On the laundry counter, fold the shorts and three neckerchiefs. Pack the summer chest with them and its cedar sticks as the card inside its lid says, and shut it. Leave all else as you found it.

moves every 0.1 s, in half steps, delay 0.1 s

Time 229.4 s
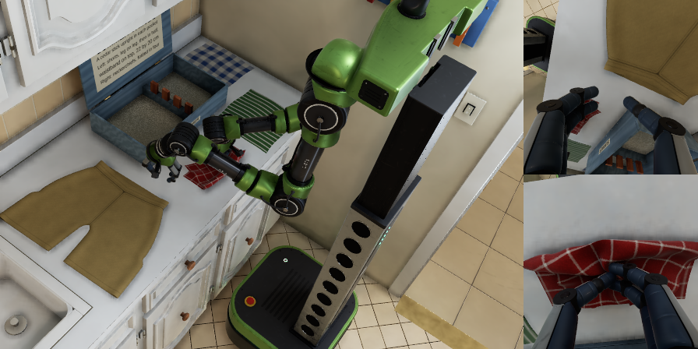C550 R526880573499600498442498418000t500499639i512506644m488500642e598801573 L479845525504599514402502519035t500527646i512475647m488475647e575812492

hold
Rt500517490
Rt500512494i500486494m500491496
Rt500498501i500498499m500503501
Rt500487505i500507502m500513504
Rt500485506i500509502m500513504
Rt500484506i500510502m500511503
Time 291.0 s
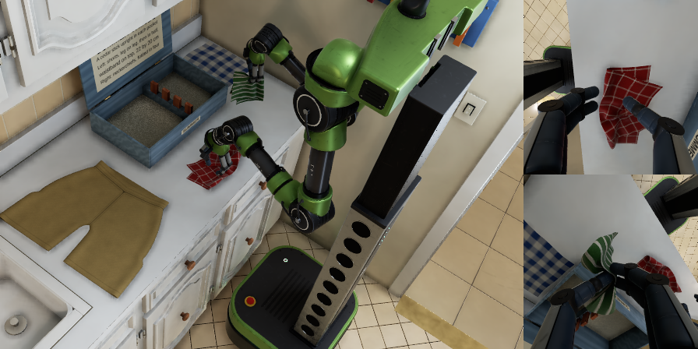C550 R544826634501600500539499408000t500494642i512507644m488509645e620809590 L520860552502600498419503559034t500526646i512475647m488475647e590811478

R427468516508464507500
R425480516508462507500
R420488518506462505500
R415498521506464505500
R414504523506466505500
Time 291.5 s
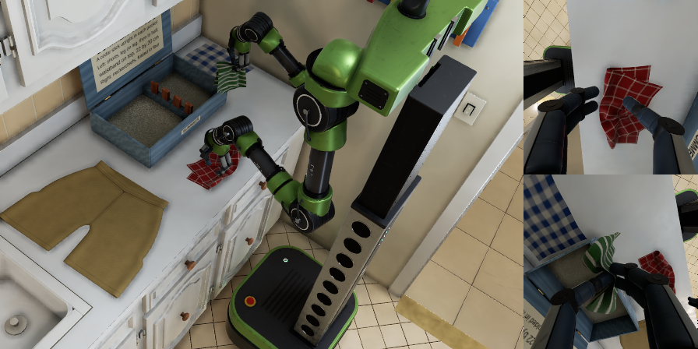C550 R527820638496600504563506423000t500494642i512507644m488509645e610805594 L520860552502600498419503559034t500526646i512475647m488475647e590811478

R412512524508470507500
R412516527508474507500
R414518531508482509500
R416516535508488512500
R419518538509492514500
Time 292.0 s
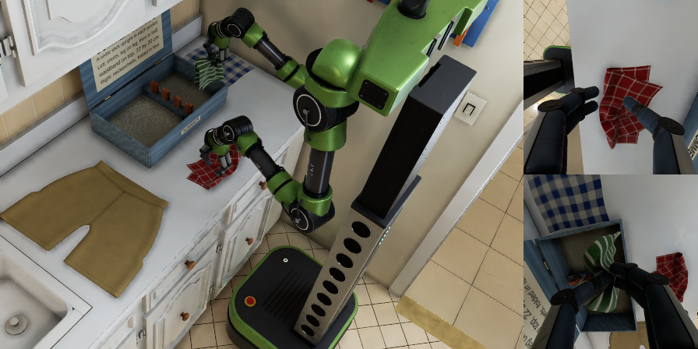C550 R507823645491599508577512438000t500494642i512507644m488509645e599799599 L520860552502600498419503559034t500526646i512475647m488475647e590811478

R420520539509494514500
R423524542509494514500
R426530545508496515500
R431538546508496515500
R436548545509496514500
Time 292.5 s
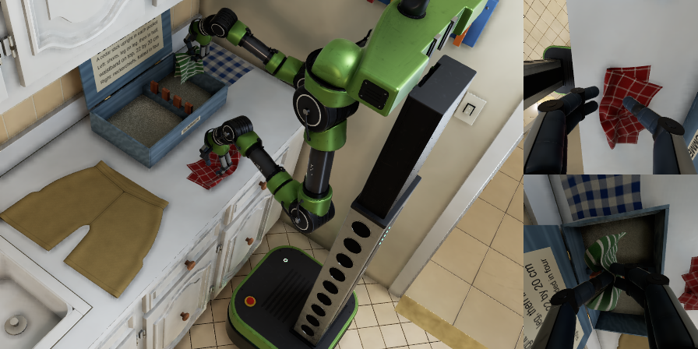C550 R489828654481597514578523442000t500494642i512507644m488509645e590793603 L520860552502600498419503559034t500526646i512475647m488475647e590811478

R443560543509496514500
R454568540509496514500
R471564530
R484554521505498507500
R494534510
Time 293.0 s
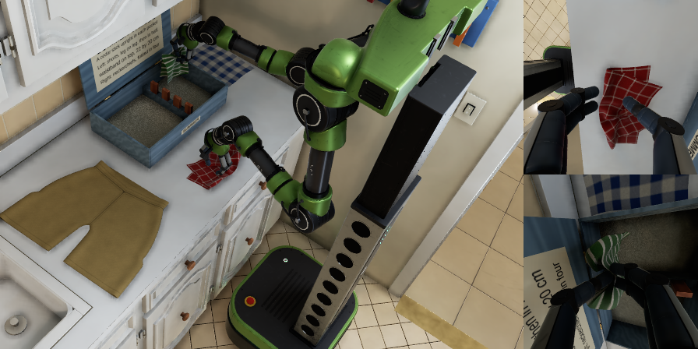C550 R477840663473595518578532446000t500494642i512507644m488509645e584787607 L520860552502600498419503559034t500526646i512475647m488475647e590811478

hold
hold
R503502500502500501500
hold
hold
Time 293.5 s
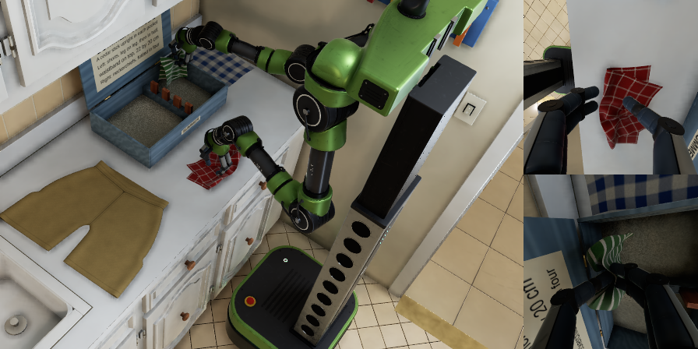C550 R477843664472594519578534447000t500494642i512507644m488509645e584786608 L520860552502600498419503559034t500526646i512475647m488475647e590811478

hold
hold
hold
R504498498
hold
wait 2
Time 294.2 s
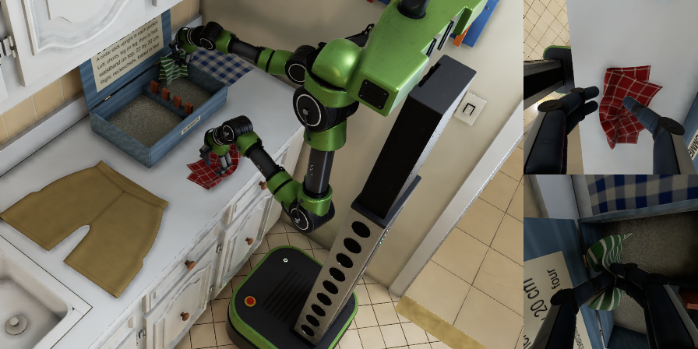C550 R477843664472594520578534447000t500494642i512507644m488509645e584787607 L520860552503600498419503559034t500526646i512475647m488475647e590811478

R496508505
R492516509
R490528515
R488534516502500501500
R491540516
R494538510502500504500
